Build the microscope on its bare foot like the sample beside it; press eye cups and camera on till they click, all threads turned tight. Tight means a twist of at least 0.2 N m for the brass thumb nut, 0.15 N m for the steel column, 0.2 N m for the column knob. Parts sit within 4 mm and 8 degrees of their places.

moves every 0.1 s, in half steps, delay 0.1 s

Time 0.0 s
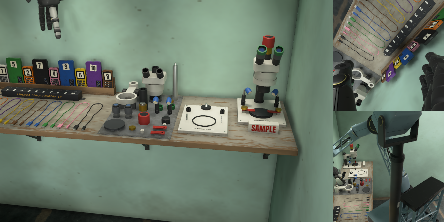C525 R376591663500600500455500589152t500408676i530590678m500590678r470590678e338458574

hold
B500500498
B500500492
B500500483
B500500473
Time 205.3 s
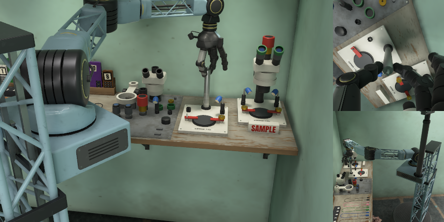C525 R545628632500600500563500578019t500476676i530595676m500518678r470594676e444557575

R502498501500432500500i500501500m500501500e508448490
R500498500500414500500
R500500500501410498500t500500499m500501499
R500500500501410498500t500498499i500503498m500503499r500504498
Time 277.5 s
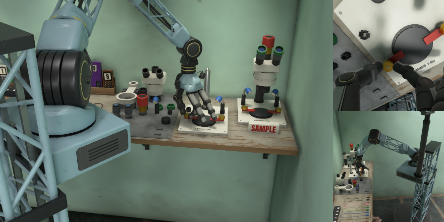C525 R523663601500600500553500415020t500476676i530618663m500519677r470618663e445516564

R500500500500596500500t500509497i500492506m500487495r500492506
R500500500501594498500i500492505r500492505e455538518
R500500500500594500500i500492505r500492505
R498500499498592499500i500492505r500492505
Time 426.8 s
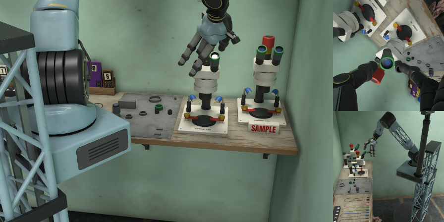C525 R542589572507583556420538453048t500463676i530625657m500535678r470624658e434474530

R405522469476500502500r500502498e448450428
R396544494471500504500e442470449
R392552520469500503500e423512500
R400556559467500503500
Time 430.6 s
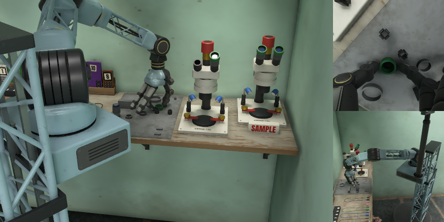C525 R492670637501600501419501442039t500468676i530625657m500530678r470622659e413546571

Rt500506500m500495500
Rt500502500m500499500
Rt500504498i500499501m500494498r500502498
Rt500508497i500495504m500487496r500498502
Rt500512496i500491507m500482494r500494505
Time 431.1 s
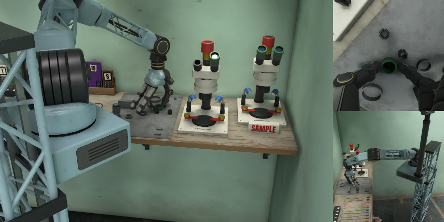C525 R492670637501600501419501442033t500472676i530623659m500527678r470621660e413546571

R501496498i500492506r500492506
R501484498i500492506m500482494r500492506
R496466499i500492505r500494504e489488496
R481438493i500492505r500498501e473464486
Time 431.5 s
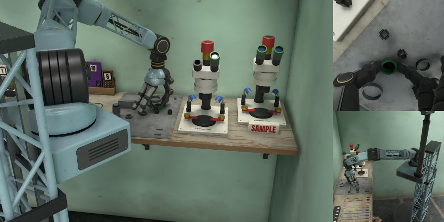C525 R492667637500600501419501442031t500472676i530612667m500527678r470608670e412545571

R461420484i500492505
R433420469i500492505r500503498
R409438458i500492505
R390464451i500491504r500504497
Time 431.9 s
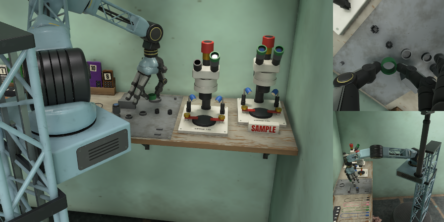C525 R480653632500600502418501442031t500472676i530603672m500527678r470604673e400532564

R384482449
R384492449i500495502
R388498452e415480447
R404504459
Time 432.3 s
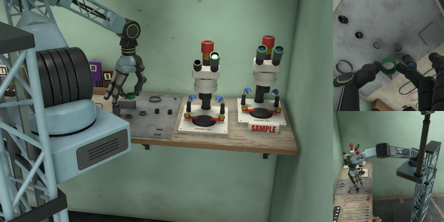C525 R457650622501600502418501442031t500472676i530596675m500527678r470602674e382524553

R427510467
R458514480
R482516491
R494514498
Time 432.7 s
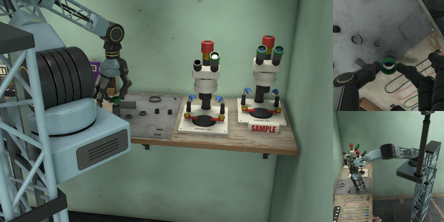C525 R446652617501600501418501442031t500472676i530595676m500527678r470602674e374523548

hold
hold
hold
hold
R502500501
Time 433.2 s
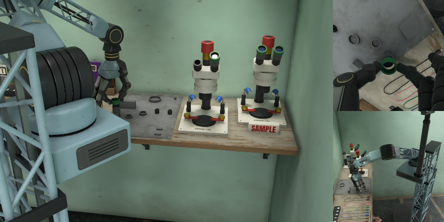C525 R446654618500600501418501442031t500472676i530595676m500527678r470602674e374524549

R504500501497498501500
R506504502
R504508501
R500510500
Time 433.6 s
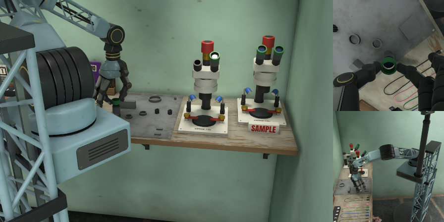C525 R447654618500600500419500441031t500472676i530595676m500527678r470602674e375525549

R500508500
R501510498
R503510499
R501508498
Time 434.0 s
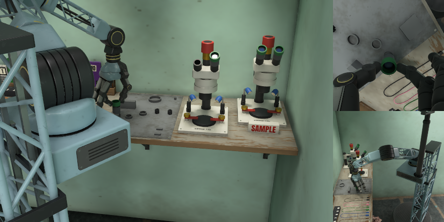C525 R446656618500600500419500441031t500472676i530595676m500527678r470602674e375526550

hold
R500500500
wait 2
Rt500520493i500503499m500470488r500508495
Rt500531486i500504498m500454476
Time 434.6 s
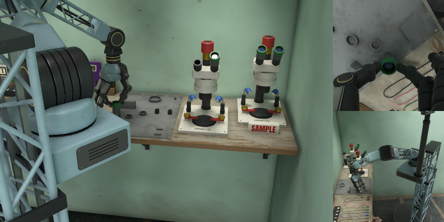C525 R447657618500600500419500441031t500472676i530595676m500527678r470602674e375526550

R500504500t500535483i500501500m500449471
R500508500i500499501r500503498
R500512500t500534484i500497501m500449471
R500516500
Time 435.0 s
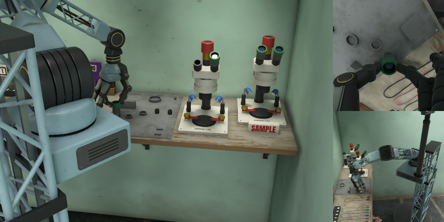C525 R447657618500600500419500441029t500474675i530598675m500526677r470608670e375527551

R500520500
R500522500
hold
R499522497
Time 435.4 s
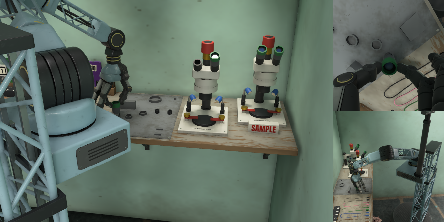C525 R447658618500600500419500441029t500475674i530595676m500527677r470607671e376527551

hold
hold
hold
R499510497t500530487i500499501m500454477r500500499
R499498497t500527489m500458480
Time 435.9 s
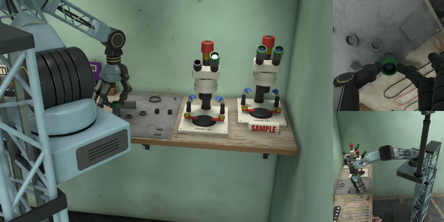C525 R447658618500600500419500441029t500474674i530595676m500527677r470607671e376527551

R501484498t500525490m500460482
R505464498t500523491m500463484
R524434486505500498500t500523492m500464485
R547412470510500497500t500522492m500465485e507432470
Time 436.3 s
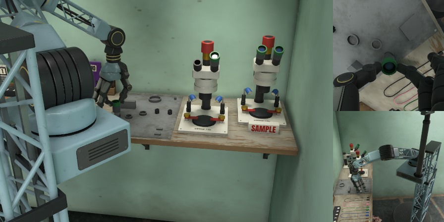C525 R447655618500600500419500441030t500474675i530594677m500527677r470602674e376525550

R569402457515500499500t500521492m500466486e519418466
R584404452518500498500m500467486e532412465
R592412446518500496500e543410465
R595416443518500496500m500468487e549412465
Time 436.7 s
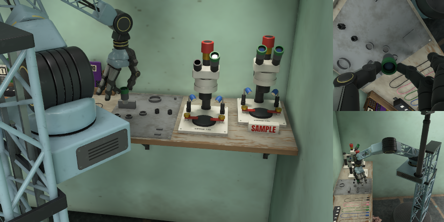C525 R461635609502599511419508442030t500473675i530594677m500527677r470601674e382504541

R598418442520500497500t500521493e555416465
R600420443520500497500
R598422442520502497500
R598422442520502497500
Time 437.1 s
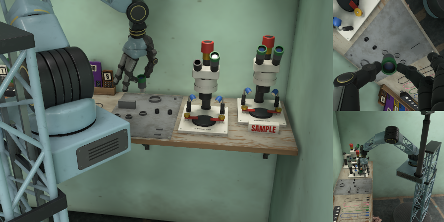C525 R478620599503597523419516443030t500473675i530594677m500527677r470601674e390491536

R600422443520500497500
R600422443520500497500e572434454
R600424443520500497500e570442453
R599426445520500497500e573446452
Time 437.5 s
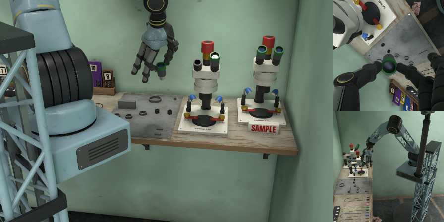C525 R501603586505592539420527447030t500473675i530594677m500527677r470601674e409473524

R603428446520500497500e579448454
R603434451520502497500e578458461
R592452464518502496500e571474479
R573476480516500497500e559490496
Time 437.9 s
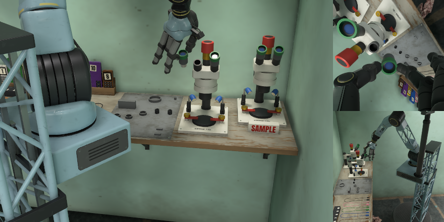C525 R521589576507585552420536452030t500473675i530594677m500527677r470601674e424465516

R545500499
R522514510504500500500
R505514510
R500506504
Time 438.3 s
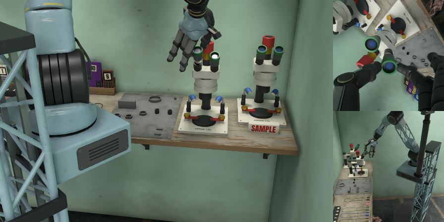C525 R529588576508582556421539453030t500473675i530594677m500527677r470601674e430466519

hold
hold
hold
R498500499
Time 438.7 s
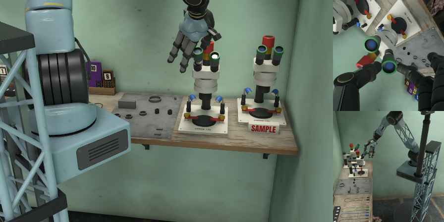C525 R529589576508582557421540454030t500473675i530594677m500527677r470601674e430466519

R497500501502500501500
R497502503504500501500
R498506506
R500508504
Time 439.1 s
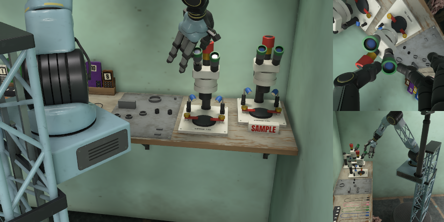C525 R529590577508581558421540454030t500473675i530594677m500527677r470601674e431466520

R502508507
R502510507
R502510507
R500508506
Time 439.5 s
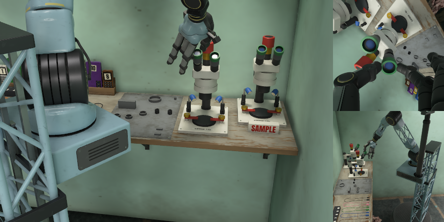C525 R529592578508581558421540454030t500473675i530594677m500527677r470601674e431468522

R500508504
R502508505
R502510505
R500508504
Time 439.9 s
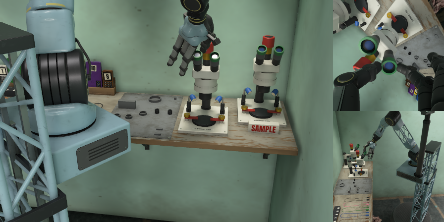C525 R529593579508581558420540454030t500473675i530594677m500527677r470601674e432469523

hold
R499500502
hold
hold
Rt500516495m500476492r500505497
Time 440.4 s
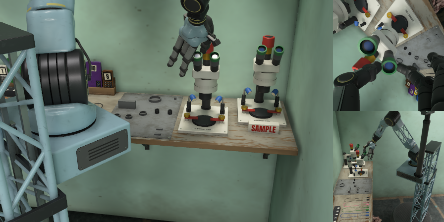C525 R529594580508581558421540454030t500473675i530594677m500527677r470601674e432469524

Rt500505498m500491498r500502499
Rt500499500m500500501r500501500
Rm500501500r500499500
hold
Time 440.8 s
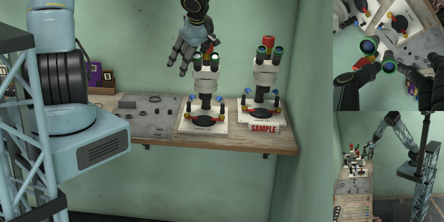C525 R529594580508581558421540454034t500472676i530594677m500529678r470601674e432469524

Rt500499500m500500499
Rt500496500i500506497m500502500r500505497
Rt500491500i500514493m500506500r500511493
Rt500488500i500520489m500511500r500515490
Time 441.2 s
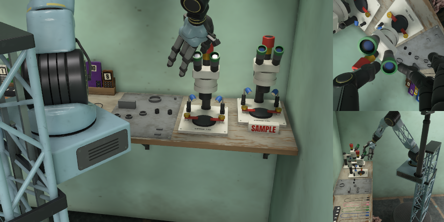C525 R529594580508581558421540454038t500470676i530597675m500530678r470603673e432469524

Rt500488500i500519488m500512500r500515489
Rt500488500i500515489m500511500r500512490
Rt500488500i500510492m500511500r500508493
Rt500489500i500507494m500509500r500505495
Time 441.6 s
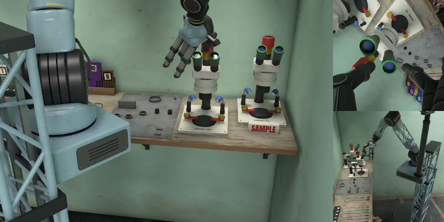C525 R529594580508581558421540454067t500454676i530620661m500545678r470621660e432469524

Rt500493500r500503497
hold
Ri500501499m500501500
Rr500501500
hold
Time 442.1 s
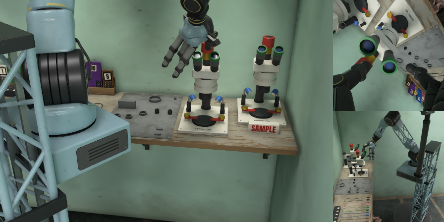C525 R529594580508581558421540454079t500448676i530624657m500550678r470625656e432469524

R501498498
R500486489
R498474478497502501500
R492464457492514504500e468476460
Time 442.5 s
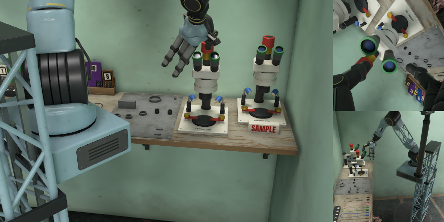C525 R529592578508582557420540454079t500448676i530624657m500550678r470625657e431467521

R490462441485530507500e447478459
R489466432478542513500e431490473
R489472430477550517500e426510498
R493478427475554521500
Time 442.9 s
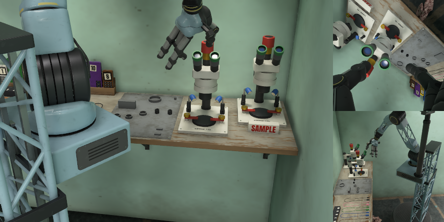C525 R527585567513587547410530469079t500448676i530624657m500550678r470625657e423464516

R491478420474560525500
R491476416475562527500
R493480421479558528500
R495488432486548527500
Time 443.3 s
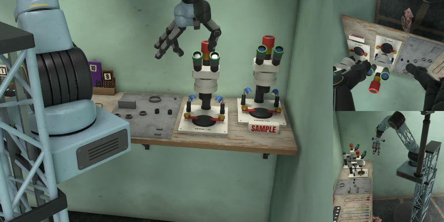C525 R524580549511596526401509509080t500448676i530624657m500551678r470625657e409472523

R498500452491534520500
R500508472494520511500
R500506489496508505500
hold
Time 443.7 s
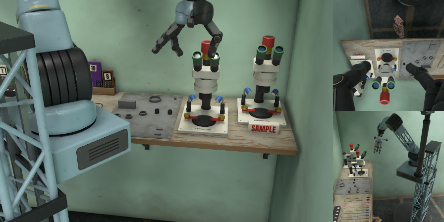C525 R524581542506598520403501525080t500448676i530624657m500551678r470625657e411475527

hold
hold
hold
hold
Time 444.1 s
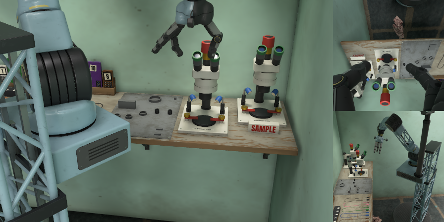C525 R524581542506598520403500525080t500448676i530624657m500551678r470625657e411475527

hold
hold
hold
hold
